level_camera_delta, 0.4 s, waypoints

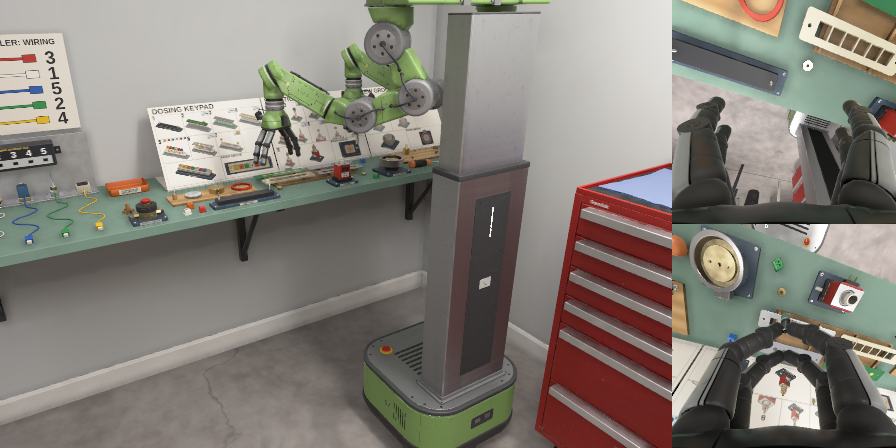R 61 387 1874, 1 100 1, -65 1 -76, 1, tips 18 -7 147, 18 10 146, -18 5 146, -18 -7 146. L -194 420 1625, 0 100 -1, 67 0 74, 126, tips 18 74 147, 18 -74 147, -18 -74 147, -18 74 147. Base. Camera 1407, 0 38 93, 100 1 0

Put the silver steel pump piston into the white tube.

R443508410499487501499t500507497i500491496m500493497r500506497 L500500500 B500500500
